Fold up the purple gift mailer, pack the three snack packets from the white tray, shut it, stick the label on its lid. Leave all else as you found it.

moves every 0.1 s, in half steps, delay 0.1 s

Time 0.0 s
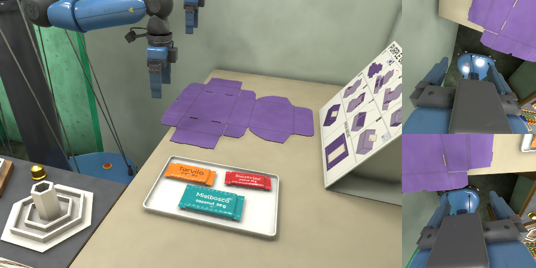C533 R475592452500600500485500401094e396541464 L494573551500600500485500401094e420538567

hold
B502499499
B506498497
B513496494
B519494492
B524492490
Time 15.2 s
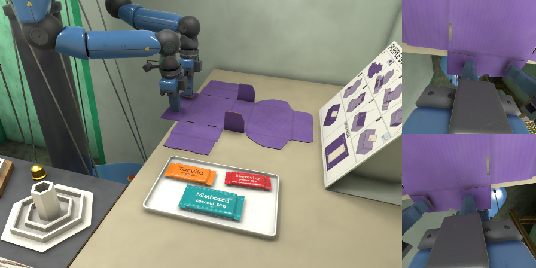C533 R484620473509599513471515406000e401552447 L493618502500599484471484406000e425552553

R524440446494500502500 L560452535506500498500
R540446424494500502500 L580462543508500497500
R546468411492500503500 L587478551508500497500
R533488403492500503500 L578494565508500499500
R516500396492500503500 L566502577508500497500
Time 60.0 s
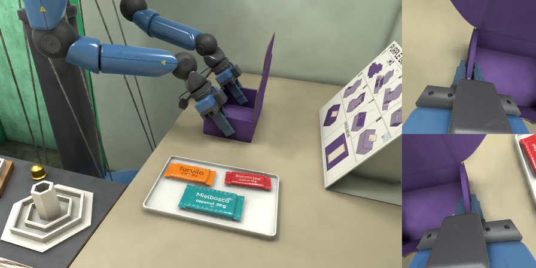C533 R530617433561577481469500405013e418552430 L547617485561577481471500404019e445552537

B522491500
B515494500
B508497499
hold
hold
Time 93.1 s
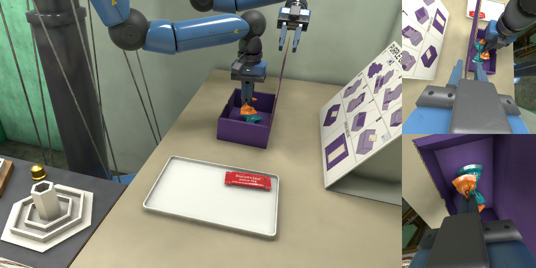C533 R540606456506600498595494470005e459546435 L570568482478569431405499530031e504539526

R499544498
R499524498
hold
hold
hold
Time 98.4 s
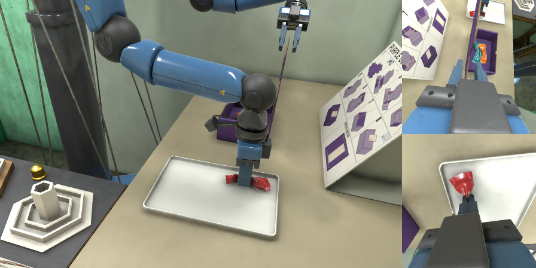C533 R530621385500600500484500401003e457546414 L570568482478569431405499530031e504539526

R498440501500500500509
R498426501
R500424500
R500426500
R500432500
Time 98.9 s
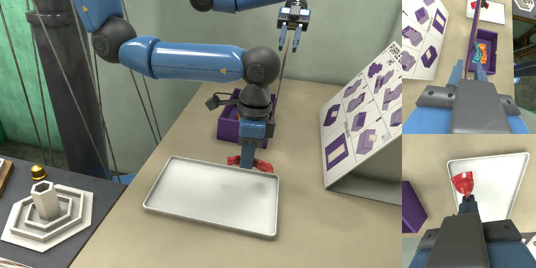C533 R530605385500600500484500401004e455547414 L570568481478569431405499530031e504539526

R500458500
hold
hold
R500500500
hold
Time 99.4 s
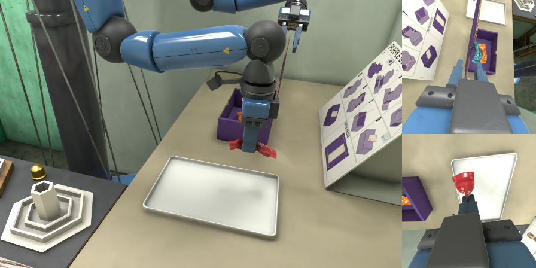C533 R530596385500600500484500401004e456547414 L570568481478569431405499530031e504539526

hold
R497498547499472498500 L497506492
R494496597499446498500 L495514485
R491494613497438499500 L492516484
R493494612497438499500 L493516485
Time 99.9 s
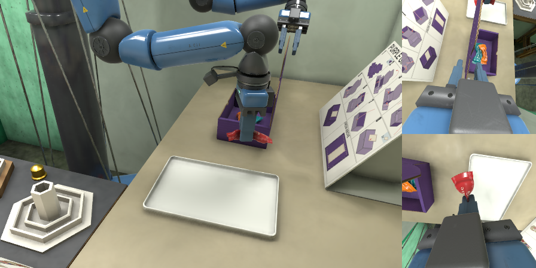C533 R529596398501600499511499401004e453548418 L569570479478569431405499530031e503539526

R498496610497438499500 L493516485
R506498608497438499500 L494516483
R520500605499438498500 L494516481
R533502605499438498500 L494516483500502500500
R539504605499438496500 L495516485
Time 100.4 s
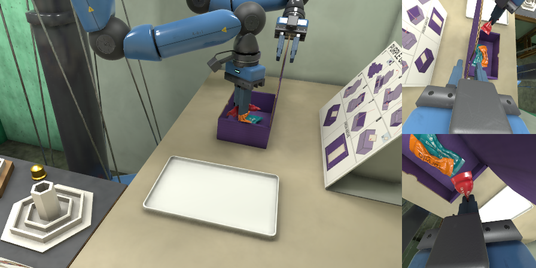C533 R532595428503600497565496424004e450549426 L567575475478569431405499530031e501540524

R540506603499438496500 L497516484
R539516592499442498500 L494516483
R535530579499448498500 L492514484
R521552552499468498500 L494516483
R509570522 L494516483
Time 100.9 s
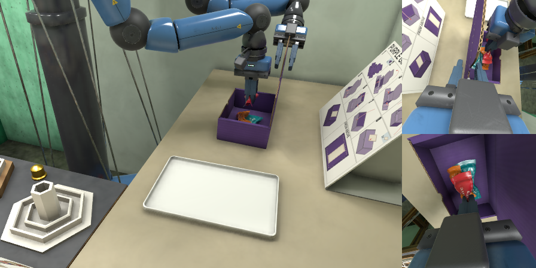C533 R542601453506600498595493468004e460546434 L566579470477569432405499531031e501540523

R502566506 L494516481
R502548499 L492514484501500502500
R501524497 L495508491
R500506500
hold
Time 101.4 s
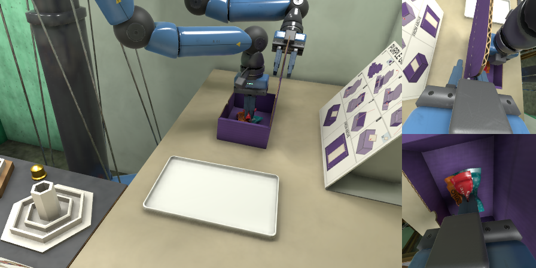C533 R542614455507600498595493469004e462545435 L565583466477569432405498531031e500540521

hold
hold
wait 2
L498498501
hold
hold
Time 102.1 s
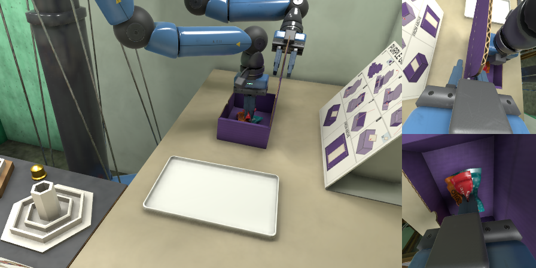C533 R542614455507600498595493469004e462545435 L565582466477569432405498531031e500540521

hold
hold
hold
hold
hold
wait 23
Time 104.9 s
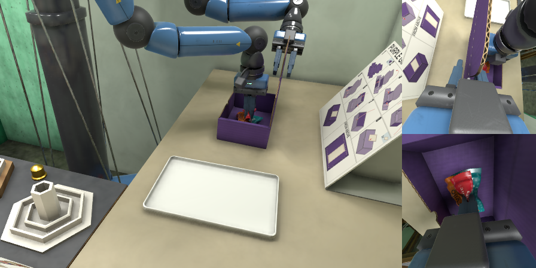C533 R542614455507600498595493469004e462545435 L565582466477569432405498531031e500541521

hold
hold
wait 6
R500500500500500500540 L500498500500500500470
R500500500500500500540
R500498500500500500540
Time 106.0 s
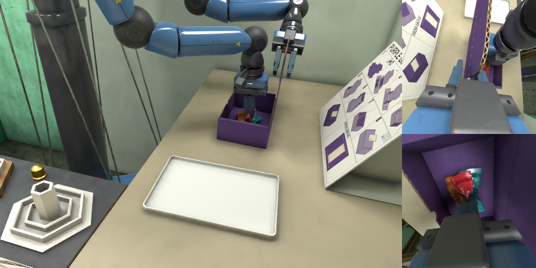C533 R542614455507600498595493469004e462545435 L565582466477569432405498531031e500540521

R500498500500500500540
R498500501500500500540
R497500499500500500539
hold
hold
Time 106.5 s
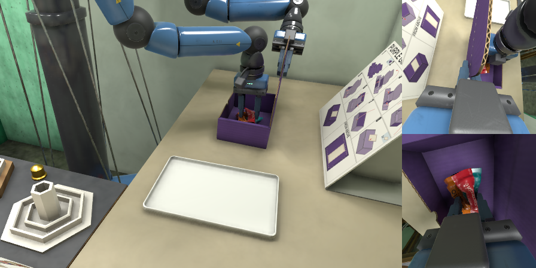C533 R542614455507600498595493469044e462545435 L565582466477569432405498531007e500540521

hold
hold
R500498500
R501458502499500496500
R499402503497500491500
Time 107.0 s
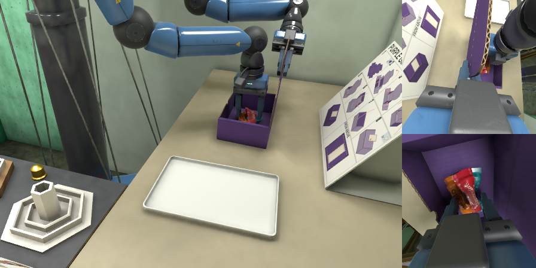C533 R542613455507600498595493469055e461545435 L565582466477569432405498531007e500540521

R499372503496500487500
R499366503496500487500
R502366506496500489500
R505368509496500489500 L500500500
R508366512496500482500
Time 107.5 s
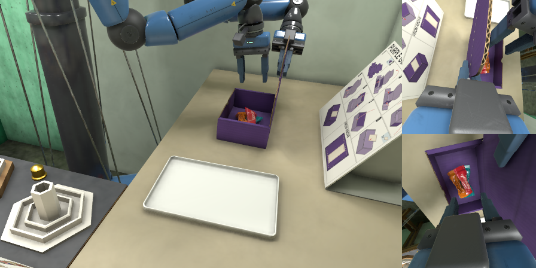C533 R542581456518598495593481470055e459546436 L565582466477569432405498531007e500540521

R512368511498498473500
R545402502497500478500
R588452492494502494500
R583504489492502503500
R544546494
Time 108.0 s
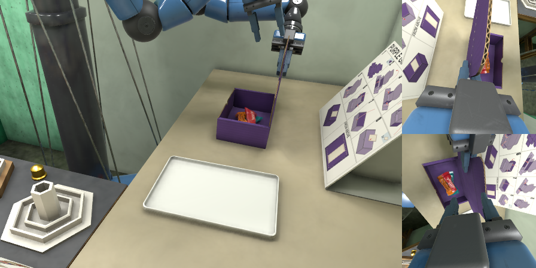C533 R553553457533594491589466471055e470540440 L564582466477569432405499531007e500541521

R499548503
R467522509
R456510514
R456514514
R460524513
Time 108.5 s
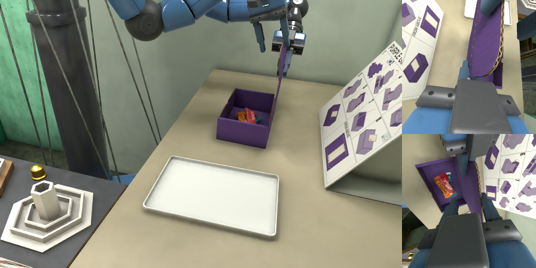C533 R553561458533594489589466471056e467542440 L564582466477569432405499531007e500541521

R466534511
R472544509 L504500499
R479548507
R489538504
hold
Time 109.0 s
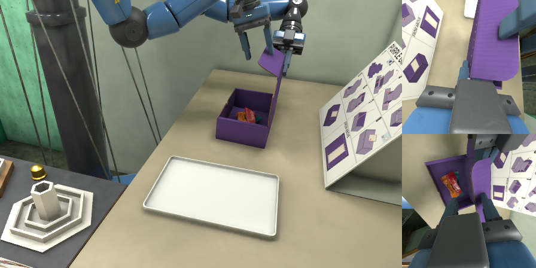C533 R545569461534594489589465471055e458546438 L564582466477569432405499531007e500541521

hold
hold
R502486499501500502500 L500500500500500500523
R506468500
R515462493501502502500 L502500499
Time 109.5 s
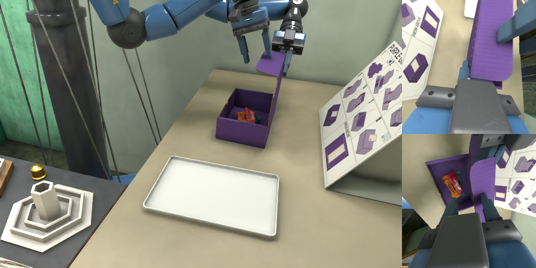C533 R545569461533594489589465471055e458546438 L564582466477569432405499531007e500541521

R519466481 L503500501
R510474446 L503500508504500501500
R494484411 L504500513508500499500
R479492397 L505498515509500497500
R468498397 L503498516509500497500
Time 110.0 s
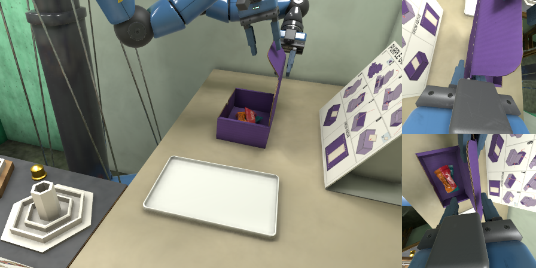C533 R547561449532594489589466470055e461545436 L565582468477571434405498531030e500540521

R465500400 L501498516509500497500
R469500405500500500500 L504498518508500497500
R482506422509498503500 L506500517508500497500
R497512440519498506500 L506500517509500497500
R507516458526496508500 L506500517509500497500
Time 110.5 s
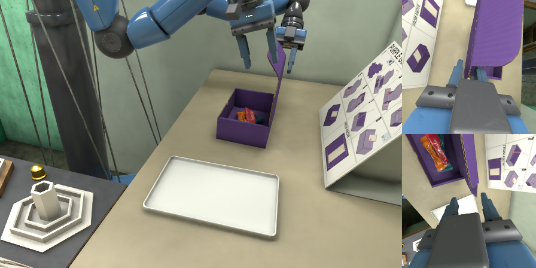C533 R539562423532595493590468470055e453548426 L566582473479577440405499531030e500540522

R511516471531496511500 L506500517509502497500
R513516477533496512500 L505500515508502497500
R514516479535496511500 L506498517508500497500
R515516482535494510500 L504498518509500497500
R515520487533494510500 L504498518509500497500
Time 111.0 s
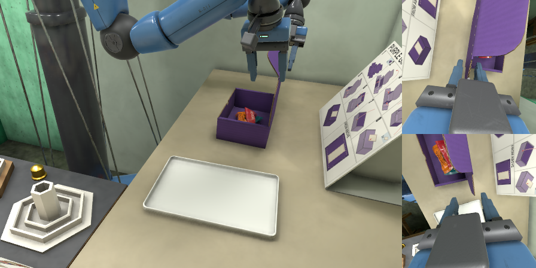C533 R543567414521594527594489466055e461545416 L568582478482583447405499531030e501540522

R515534493528496510500 L503500516508500497500
R516548503521498506500 L506500517508500497500
R514556516509500503500 L506500517509500497500
R511554526503500501500 L506498517509500497500
R504534520 L501498510
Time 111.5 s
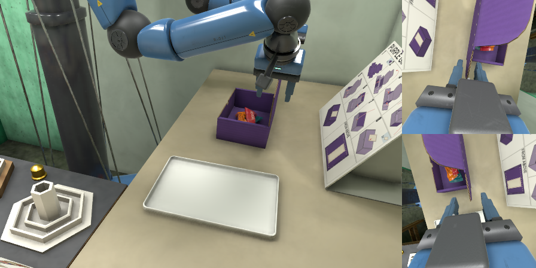C533 R547577414514588545595502468055e465543413 L570582482484587454405499531030e501540522

hold
hold
hold
R499500498500500500460 L500500500500500500470
R500500500500500500460
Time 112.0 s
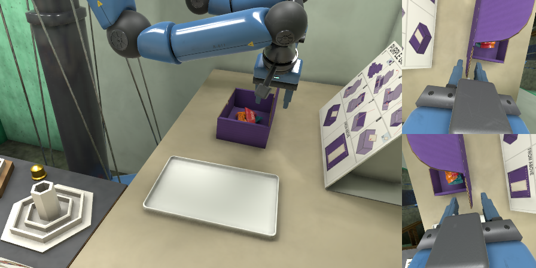C533 R547582416514588545595501468055e464544414 L570582483484588456405499531030e501540522

R500500500500500500460
hold
R500498500500500500460
hold
hold
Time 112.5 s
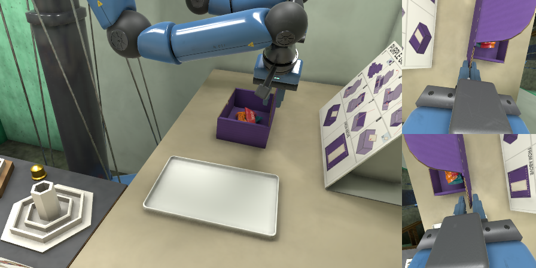C533 R547582416514588545595501468015e464544414 L570582484484588456405499531006e501540522

hold
hold
hold
R498500501500502500500 L498498501500498500500
R494500502499516498500 L496498501500486500500
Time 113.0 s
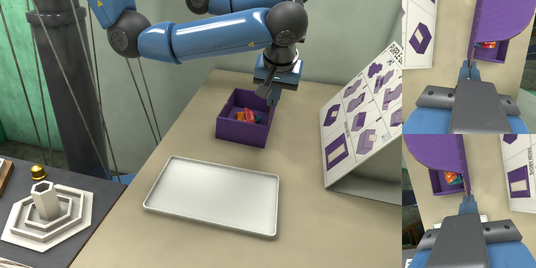C533 R547582416514588545595501468002e464544414 L570582484484588456405499531006e501540522

R491500505497530499500 L492500501499470498500
R487500506497536499500 L488500502499464498500
R488500508500538500500 L485498501500464500500
R490500508500536500500 L487500500500462500500
R490500508498536501500 L487500498500462500500
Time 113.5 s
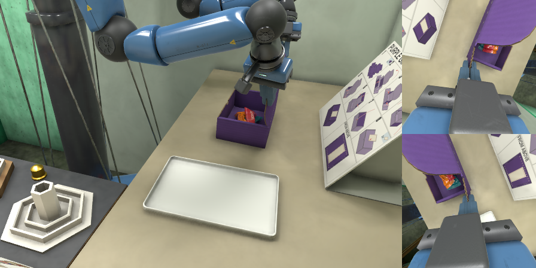C533 R545582417526588540583500445002e455547417 L568582484497588453400499506006e492544524

R490500509500538500500 L487500498499464498500
R489500510499536498500 L484500497499464496500
R487502513498536494500 L482502497499464496500
R485502513497536492500 L480502498496464495500
R486502515499534492500 L480502498496466493500
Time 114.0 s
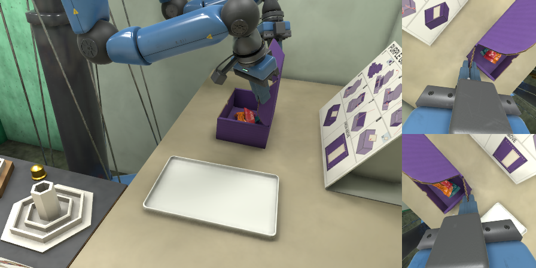C533 R542582420540588527559498419002e443551422 L564582484515588455404502471006e479549525

R488504515499534492500 L482502496495466491500
R490504514499536492500 L484504495495464491500
R490504514501536491500 L483504493493464492500
R490504516501534491500 L483504493494466494500
R490504516501534491500 L483506493494466494500
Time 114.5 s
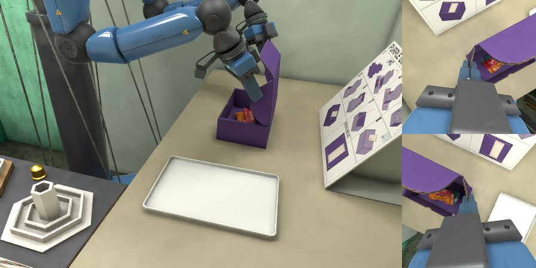C533 R538583424555583509524494403002e428552425 L559583483539583460422506437006e460552528

R492506515503534491500 L485506492491466492500
R494506515503534489500 L485506492491466492500
R495504516503534491500 L487506492492466494500
R495504516503534491500 L486506490490466495500
R496506514505534490500 L488506489489466493500
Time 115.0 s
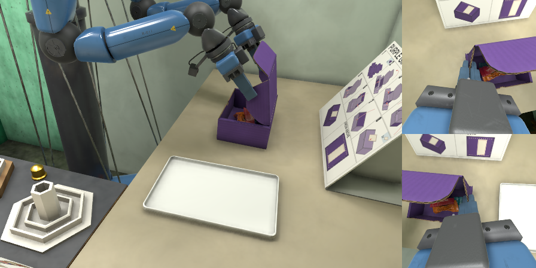C533 R536584428563577490489495401002e421552425 L554584481556577470448505415006e450552532

R496506514505532490500 L489506491489468493500
R492510513503526484500 L485512494487474487500
R487516513498520475500 L483516499487480479500
R482520510494510470500 L478522503486490471500
R480522509492502469500 L479524507487498468500
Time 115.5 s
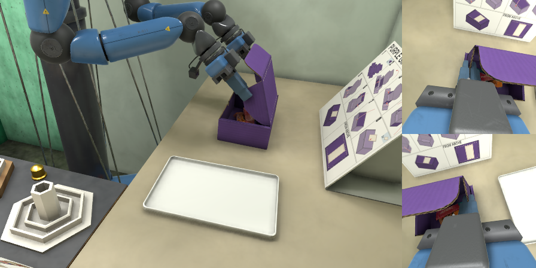C533 R535587431570567475466501406002e417552422 L551586479570567478470500405006e444551538

R481524506489500468500 L480526509489500466500
R483524506489500468500 L483526506489500468500
R489520504491500473500 L486524502491502473500
R493516504494500481500 L490520501493502479500
R495514504494500483500 L492518503494500483500
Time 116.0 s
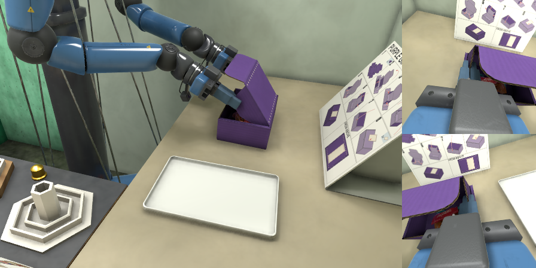C533 R530593433587539469465503406002e410550417 L546593481588539472471498404006e436548547

R494514502494500483500 L492518503495500485500
R494514502493500485500 L492518503495500485500
R494514502493500485500 L495518504494500483500
R496514501494500483500 L497518503494500483500
R496514501495500485500 L496518501493500485500
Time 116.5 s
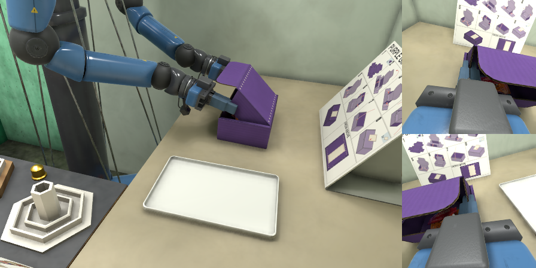C533 R528597433592523468466503406002e411550416 L545596481593524470470498405006e437548547

R498508501497500491500 L498512501495500491500
hold
L501502502
hold
R500500500501500502540 L501502502502498499540
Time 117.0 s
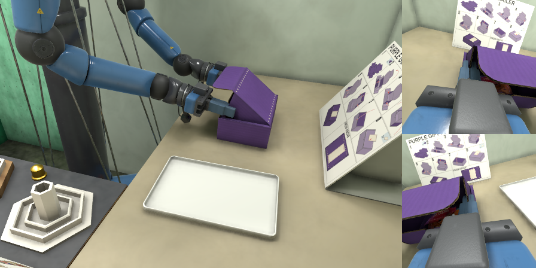C533 R528599434593515467466503406002e413551417 L544599481594515469469497405006e438549546

R498500501501500502540 L499502503502498499540
R498500501501500502540 L499502503500500500540
R499500503501500502540 L499502503500500500540
R497500503501500502540 L497502503501498502540
R496500501500500500540 L499500503500498500540
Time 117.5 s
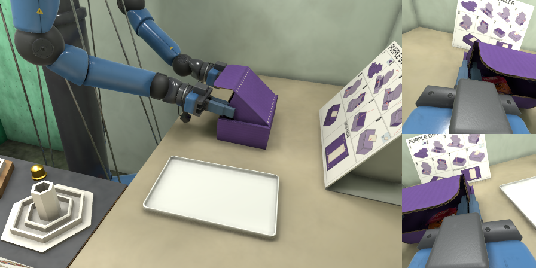C533 R528599434593515467466503406014e413551417 L543599481594515469469497405017e438549546

R494500500500500500531 L497498503500500500529
R479498507 L480496509
R460494513 L460492513
R451490516 L450490514
R453490516501502502500 L451490516
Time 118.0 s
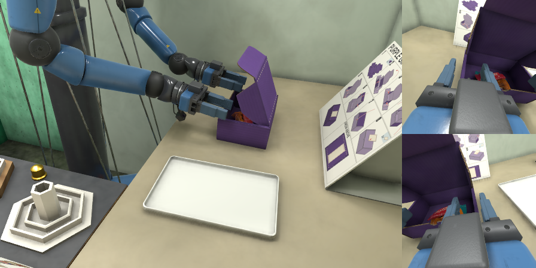C533 R523598436593516467466503406056e411550414 L539598483594516470470497405061e436547550

R469492502505508509500 L466488513503496508500
R487496487510514518500 L484486508506492517500
R498496480513516521500 L489484504506490523500
R496496476514518523500 L489484504506490525500
R492494471518522530500 L487480504508488529500
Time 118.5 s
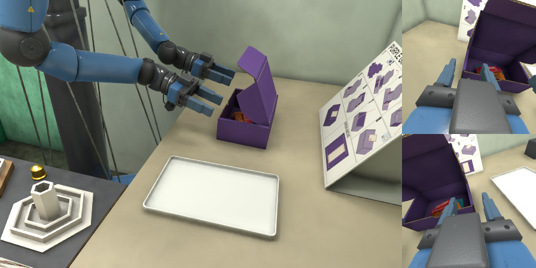C533 R515596435587528461458505410060e409549409 L530595486593528475475497403061e435544560

R492492465523528537500 L481474506510484537500
R494490464525530542500 L478470505512484542500
R499492465525532544500 L480468502514488544500
R512492460519516538500 L482458497520506534500
R525490454512490530500 L486448490525528517500
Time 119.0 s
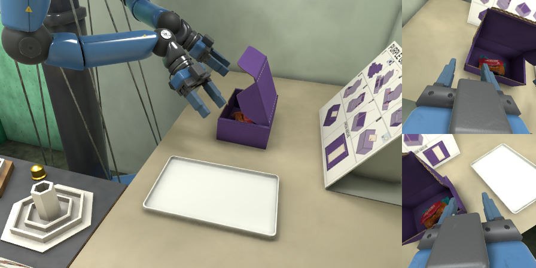C533 R514594424556567452433503426060e410550418 L524586487577563491487502401061e437545560

R542490450505468522500 L489442485528538508500
R560490453500450513500 L491438484527542506500
R570490458498442507500 L492438482528542508500
R577492464496440508500 L496440480530542507500
R585496476496438508500 L501446477530544507500
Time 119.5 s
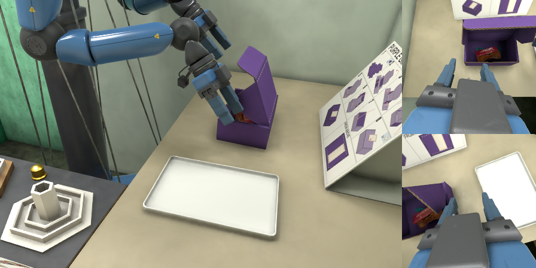C533 R527592413557577473462497408060e414551425 L521571483567572482454521414061e436546557

R589498489498438507500 L507454470528544508500
R590498498498438507500 L515462463528542508500
R587498503496436508500 L522470457528542508500
R578504514497436509500 L526478451528544508500
R566510529499438509500 L531484448530544507500
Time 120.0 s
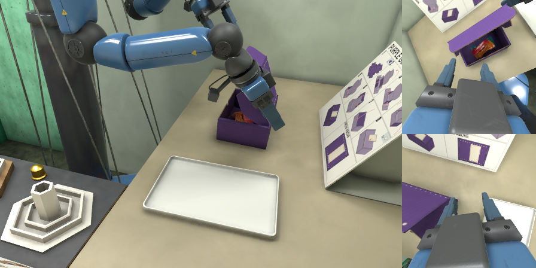C533 R551591410557582507521493402060e440551423 L524559474553582478423536448061e447551539

R549518547498440507500 L536490448530542507500
R534526565496438508500 L538496449528542508500
R525530576496438508500 L540502455528544508500
R522532579499438509500 L544510460528544508500
R519534578499440509500 L546516462525542506500
